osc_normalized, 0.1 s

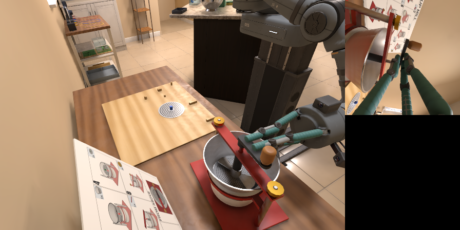R 527 410 215, 99 -16 -1, 14 85 50, 14. Camera 785 586 533, -30 -71 -63, -89 44 -7

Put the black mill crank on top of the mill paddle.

[-0.001, -0.001, -0.016, 0.000, 0.000, 0.000, 1.00]
